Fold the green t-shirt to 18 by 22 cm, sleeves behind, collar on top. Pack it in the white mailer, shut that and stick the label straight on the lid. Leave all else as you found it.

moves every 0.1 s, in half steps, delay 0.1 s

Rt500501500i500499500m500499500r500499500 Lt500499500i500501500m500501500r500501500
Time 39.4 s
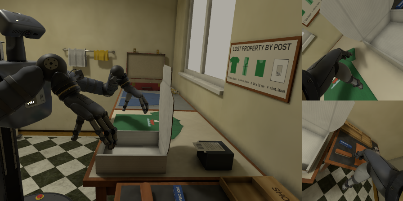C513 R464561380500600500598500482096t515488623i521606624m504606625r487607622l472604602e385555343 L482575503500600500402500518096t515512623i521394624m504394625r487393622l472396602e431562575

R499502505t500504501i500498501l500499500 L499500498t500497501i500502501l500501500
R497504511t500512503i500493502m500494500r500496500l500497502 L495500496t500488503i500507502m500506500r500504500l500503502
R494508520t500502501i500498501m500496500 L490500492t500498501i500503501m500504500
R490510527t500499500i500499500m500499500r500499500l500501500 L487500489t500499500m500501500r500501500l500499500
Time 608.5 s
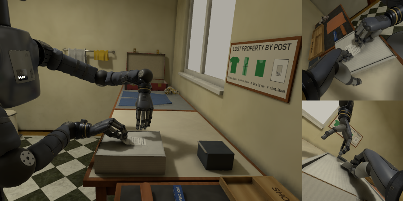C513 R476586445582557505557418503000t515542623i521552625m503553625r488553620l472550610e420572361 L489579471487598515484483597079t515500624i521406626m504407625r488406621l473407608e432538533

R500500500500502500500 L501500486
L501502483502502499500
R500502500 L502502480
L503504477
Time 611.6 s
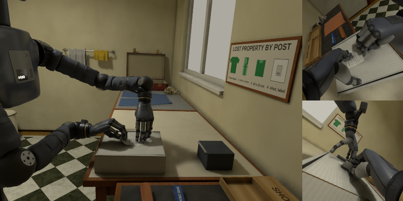C513 R476586445582557504557418502000t515542623i521552625m503553625r488553620l472550610e419573362 L490586457488598515486483597078t515500624i521406626m504407625r488406621l473407608e436542523

hold
hold
hold
hold
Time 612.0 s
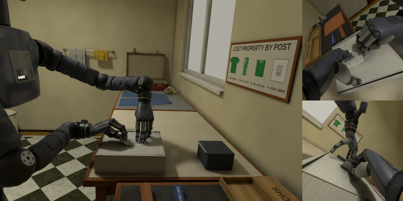C513 R476586445582557504557418502000t515542623i521552625m503553625r488553620l472550610e419573362 L490586457488598515486483597078t515500624i521406626m504407625r488406621l473407608e436542523

R502498499499500503500t500506498i499495498m501497499
R502496499499500505500t501500500i500499500m500499500
R503494501500500507500t500498500i500502500m500502500r500502500l500502500 Lm500497500
R503496501500500507500t500497500i500503500m499503500r500503500l500503500
R503496501499500505500t500496500i500504500m500504500r500505500l500505500
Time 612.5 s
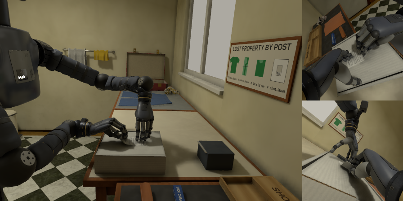C513 R476586445580560503560420502000t516541623i521553625m504554625r488554620l472551610e420572361 L490586457488598515486483597078t515500624i521406626m504407625r488406621l473407608e436542523

R502496499500500504500t500493500i500506500m500507500r500506501l500508500
Rt500492501i500506500r500505501l500512500
Rt500492501r500504501l500508500
Rt499493501l500505500
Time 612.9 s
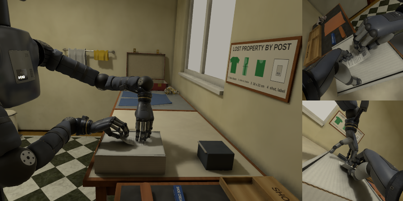C513 R477585445578562504562422502011t516534623i521559625m503561625r488560621l472560610e420572361 L490586457488598515486483597079t515500624i521406626m504407625r488406621l473406608e436542523

Ri500501501
Lm500497501
Rm501500500
Rt499500500
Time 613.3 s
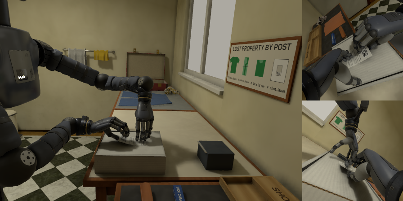C513 R477585445578562504562422502019t515528624i521562626m503562625r488562621l472565610e420572361 L490586457488598515486483597079t515500624i521406626m504407625r488406621l473406608e436542523

hold
Rt499501500 L500506500
Rt499502500
hold
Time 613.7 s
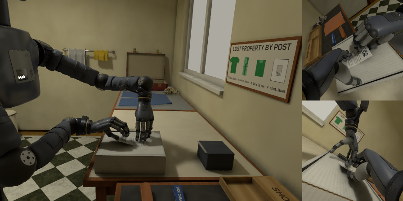C513 R477585445578562504562422502019t515528624i521562626m504562625r488562621l472565610e420572361 L490586457488598515486483597079t515500624i521406626m504407625r488406621l473406608e436542523

Rt499502500 L500504500m499497501
hold
L500506500
Rt499501500
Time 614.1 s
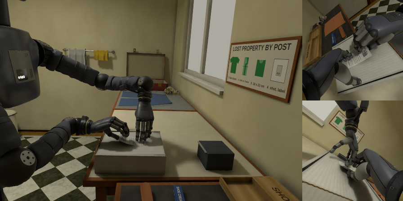C513 R476585445578562504562422502016t515530624i521562626m504562625r488562621l472565610e420572361 L490586457488598515486483598078t515500624i521406626m504407626r488406621l473406608e436542523

hold
L500504500m500497500
R503502498
L500506500m500496500
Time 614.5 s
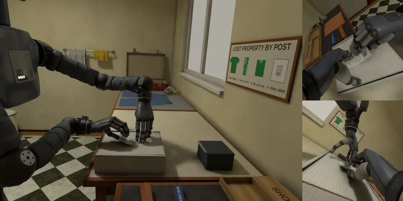C513 R476585445578562504562422502016t515531624i521562626m504562625r488562621l472565610e420572361 L490586457488598515486483598078t515500624i521406626m504407626r488406621l473406608e436542523

R502500499
L500504500
Rt499499500
hold
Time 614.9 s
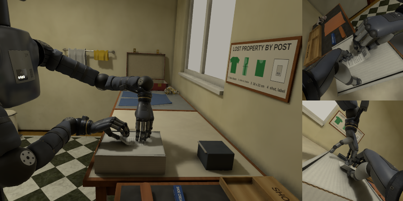C513 R477585445578562504562422502016t515531624i521562626m504562625r488562621l472565610e420572361 L490586457488598515486483597079t515500624i521406626m504407625r488406621l473406608e436542523

hold
R497500499
R490500499
R485500498t499500500
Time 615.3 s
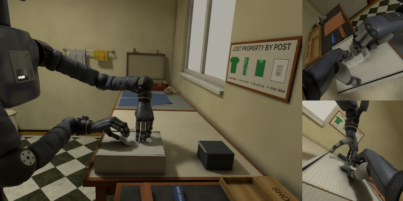C513 R477585445578562504562422502016t515530625i521562626m504562625r488562621l472565610e420572361 L490586457488598515486483597079t515500624i521406626m504407625r488406621l473406608e436542523

R480498498e499502498 Lm499497500
R476498498e497502499
R476496498499500503500
R476496498 Lm499499500
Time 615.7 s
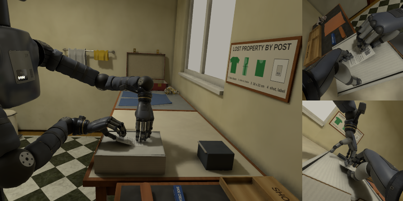C513 R473585444578562504562422502016t514531625i521562626m504562625r488562621l472565610e419573361 L490586457488598515486483598080t515500624i521406626m504405625r488406621l473406608e436542523

R476496498499502503500t500499500i500501500m500501500 Lm499500500
R477496497499502505500 L498506501
R481496495t500498500i500502500m500502500r499502500l500502500 Lm500501501
R480496491499500503500 Lm500501501
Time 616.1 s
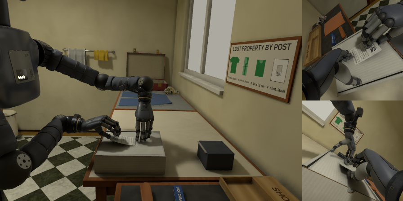C513 R467584444576565503565424502017t514530625i521562626m504563625r488562621l472565610e417574361 L490586457488598515486483597080t515500624i521406626m503405625r488406621l473406608e436542523

R481496488500500504500t500497499i500502499m500502500r500503500l500503500
R482494485500500504500t501497499 Lm500502501
R485492483500500504500t501496499i500503500m500502500r500503500l500502500e500496484
R486492480499500505500m500502500 Lm501502501
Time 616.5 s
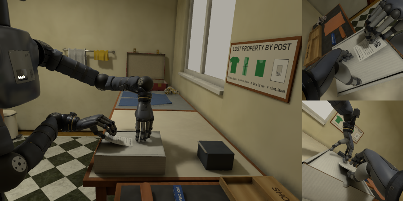C513 R463583441574567503567426502022t514527624i521564625m504565625r488565622l472568610e415575359 L490586456488598515486483598079t515500624i521406626m503405625r488406621l473406608e436542523

R486494480499500505500t500496500i500503500m500503500r500502500l500502500
R486496480500500504500 Lm501502500
R488496479500500504500t500496501i500503500m500503500r500503500l501503500 Lm501503500
R486496480499500505500
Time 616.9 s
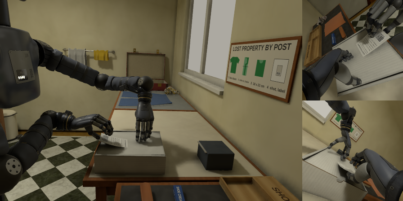C513 R459582437572570503570428503030t515523623i521568625m504568625r488568622l472570610e414574355 L490586456488598515486483598079t515500624i521406626m504405625r488406621l473406608e436542523

R486500480499500505500t501495500i500504500m500504500r500504500l500505500
R489502481499500505500t501496500r500503500
R490504483500500507500t500494500i500505500m500505500r500505500l500505500 Lm500502501
R490506483500500507500 L499506503
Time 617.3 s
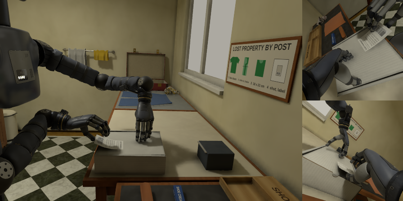C513 R456582432568573502573432503040t516517624i521572625m504572625r487572622l472575610e412573350 L490586456488598515486483598079t515500624i521406626m504406625r488406621l473406608e436542523

R489508481500500507500t500494500i500505500m500505500r500505500l500504500e496494481
R490510480500500507500i500503500e498492480
R490510480500500507500t498494500i500504500m500504500r500504500l500504499
R491510482500500507500 Lm498501501
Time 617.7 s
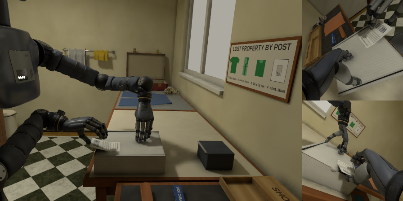C513 R454583429565576502576435503049t517513624i521577625m504577625r487577622l472579610e411572346 L490586456488598515486483598078t515500624i521406626m505408625r488406621l473406608e436542523

R493508485501500506500t498496500i500502500m500502500r500502500l500503500
R497506490500500504500 Lm498500500
R500504496t499499500i500501500r500501500
Rt500501500
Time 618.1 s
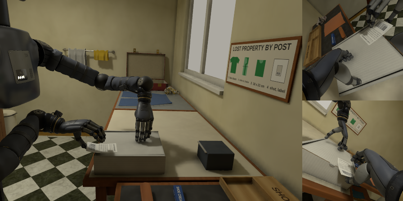C513 R452585425562579503579438503057t514508624i521580625m504580625r487580622l472583609e409572343 L490586456488598515486483598078t515500624i521406626m505408626r488406621l473406608e436542523

Rt500502500 Lm498499501
Rt500503500
Rt500503500
R502502499t500503500
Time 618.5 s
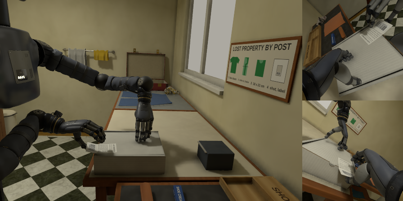C513 R452585425561579502579439503056t514509624i521580625m504580625r487581622l472583609e409571343 L490586456488598515486483598078t515500624i521406626m504408625r488406621l473406608e436542523

R502504499t501503500 Lm499498500
R503506501t501503500
R503506501t501503500
R501508502
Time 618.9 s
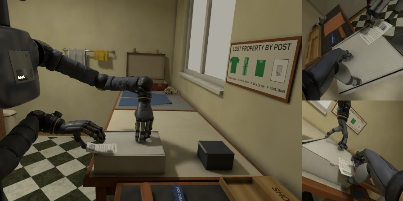C513 R452586425561579502579439503054t515511624i521580625m504580625r487581622l472583609e409572343 L490586457488598515486483598078t515500624i521406626m503408625r488406621l473406608e436542523

R501510502t501503500 Lm500498501
R503510501
R503510501 Lm500497501
R502510499
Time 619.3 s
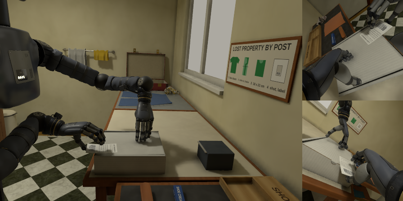C513 R452588425561579502579439503053t515512624i521580625m504580625r487581622l472583609e408572342 L490586457488598515486483598078t515500624i521406626m504407625r488406621l473406608e436542523

R502508499
R503506501
R501504502t500501501
R500504500
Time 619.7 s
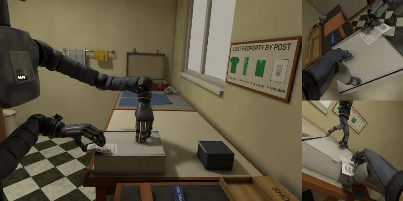C513 R452589425561579502579439503051t516514624i521580625m504580625r487581622l472583609e408572342 L490586457488598515486483598078t515500624i521406626m504407625r488406621l473406608e436542523

R500502500
Rt500499500 Lm500497501
hold
Lm500496500
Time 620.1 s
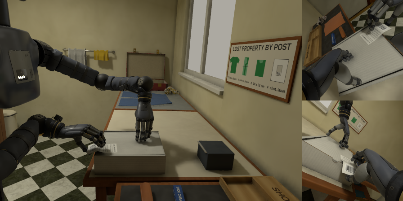C513 R452590425561579502579439503051t515514625i521580625m504580625r487581622l472583609e408572342 L490586457488598515486483598078t515500624i521406626m504407625r488406621l473406608e436542523

Rt500499499
Rt500499499
R500500500 L500504500
Rt500499500 L500500500
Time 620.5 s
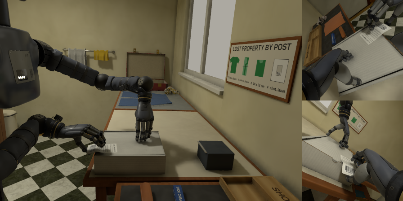C513 R452590425561579502579439503052t515513624i521580625m504580625r487581622l472583609e408572342 L490586457488598515486483598079t515500624i521406626m504407625r488406621l473406608e436542523

R497500499499498498500 L498494501
R496500500500494496500 L496488500
R495500499501494495500 L494486501501500502500m500501500
R495500499501496495500 L491490501m500503500
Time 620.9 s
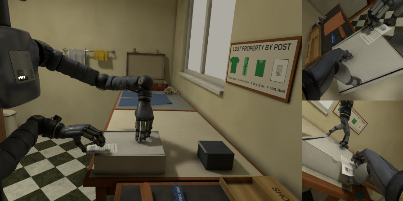C513 R452590425563578503578437505053t515512624i521580625m504580625r487581622l472583609e407572341 L490585457487598516486482597080t515500624i521406626m504404625r488406621l473406608e436541524

R495500499500496496500 L486494499
R496502500500496496500 L481498500
L475498501
R497500499501498497500 L471498501
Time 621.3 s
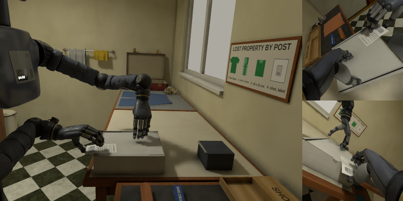C513 R451590425566575506575434507052t515513624i521580625m504580625r487581622l472583609e407571340 L486583457487598516486482597079t515500624i521406626m504406625r488406621l473406608e434542526

R495500499501496497500 L467498499
R495500499501498497500 L465500500
R497500499500498496500 L464500498
Rt499499500e505496497 L464500498
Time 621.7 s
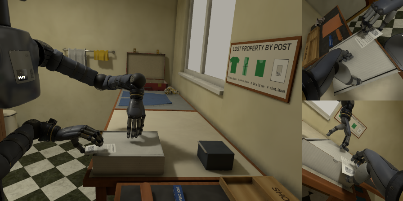C513 R450589425567574507573433508052t515513624i521580625m504580625r487581622l472583609e406570338 L479583457487598516486482597079t515500624i521406626m504406625r488406621l473406608e431543530

R497500499501498497500 L465500500
R497500499501496497500 L468500501
R497500499500496496500t500501500 L471498499
R497500499501496495500 L476500498
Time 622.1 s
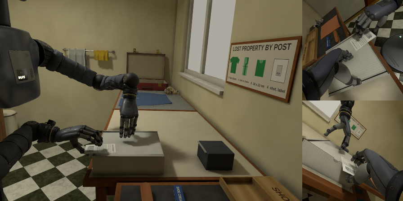C513 R450590425569572509571431510053t515512624i521580625m504580625r487581622l472583609e407569337 L472583457487598516486482597079t515500624i521406626m504406625r488406621l473406608e428544533

R496502500501496495500 L479502501
R495502499501496495500 L482504501
R495500499501494495500 L484504500
R495500499501492495500 L486508499
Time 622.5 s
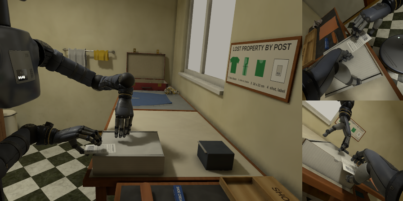C513 R449590425571569511569428511052t515513624i521580625m504580625r487581622l472583609e406569336 L468583457487598516486482597079t515500624i521406626m504406625r488406621l473406608e427545535

R495502499501494495500 L488508500
R496502498501494495500 L491508501
R496502500501494495500 L494508501
R497500499500496496500 L496506500
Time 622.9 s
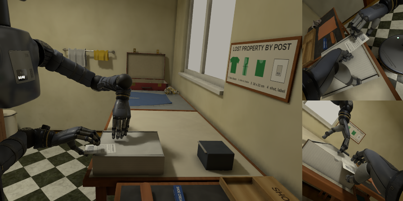C513 R448590425573566516565425514052t515513624i521580625m504580625r487581622l472583609e406568334 L465585457487598516486482597079t515500624i521406626m504406625r488406621l473406608e425546536

L497502499
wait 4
R498500501
hold
R498500501
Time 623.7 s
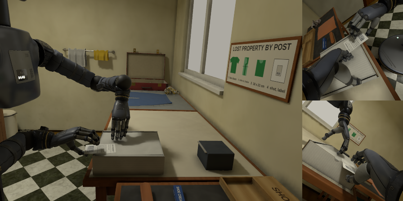C513 R447590425574565517563424515052t515513624i521580625m504580625r487581622l472583609e405567333 L464586457487598516486482597079t515500624i521406626m504406625r488406621l473406608e425546536

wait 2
L498502501
L498506501
L500508500
L500506500
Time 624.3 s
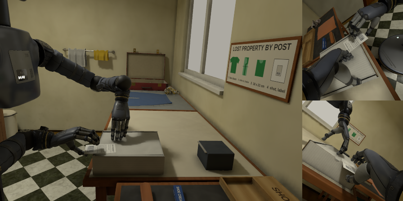C513 R447590425574565517563424515052t515513624i521580625m504580625r487581622l472583609e405567333 L464586457487598516486482597079t515500624i521406626m504407625r488406621l473406608e424547536

hold
L499506503
hold
L499508503
hold
Lm499498501
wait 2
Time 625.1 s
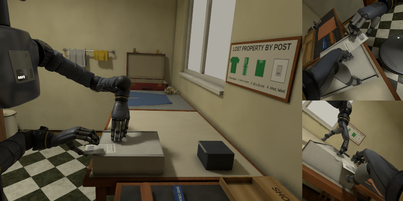C513 R447590425574565517563424515052t515513624i521580625m504580625r487581622l472583609e405567333 L464586457487598515486483598078t515500624i521406626m504407625r488406621l473406608e424547536

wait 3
Lm499497501
hold
hold
R500500500t500505500i500495500m500495500r500495500l500496500
R497500499t500509500i500491500m500491500r500491500l500492500
R496500498t500503500i500499500m500499500r500494500l500494500
R498502497t501507499i500497500m500499500r500495500l500494500 Lm499497501
R498502497t500503500i500496500m500496500r500497500 Lm499496501
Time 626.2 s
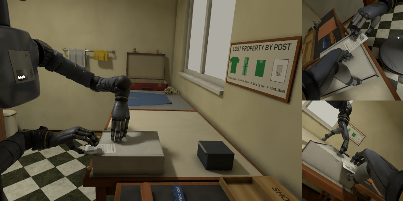C513 R447590425574565517563424515040t515519624i521574625m504574625r487574622l472576609e405567333 L464586457487598515486483598078t515500624i521406626m504407625r488406621l473406608e424547537

Rt500503500i500496500m500495500
Rt500499500i499500500m500499500
Rt500505500i500498500m500499500r500496500l500496500
Rt500504500i500496500m500495500r500495500l500495500
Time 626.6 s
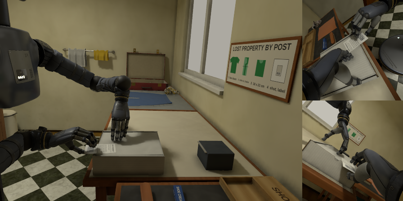C513 R446590425574565517563424515034t515522624i521572625m504571625r487571622l472573609e405567333 L464586457487598515486483598078t515500624i521406626m504407625r488406621l473406608e424547537

hold
Rt500503500i500496500m500495500
Rt500501500i500499500m500500499r500499500
Rt500506499i500497499m500499499
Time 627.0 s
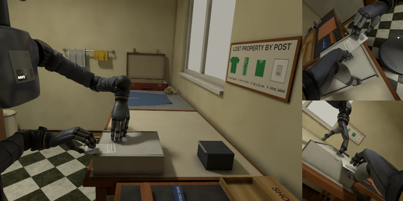C513 R446590425574565517563424515024t515527624i521567625m504566625r487566622l472568610e405567333 L464586457487598515486483598078t515500624i521406626m504407625r488406621l473406608e424547537

Rt499500500i499500500m500499500 Lm499496501
Rt500503499i500498500m500498500 Lm499495501
Rt501506499i500496500m500497500
Rt500499500i500501500m500501500
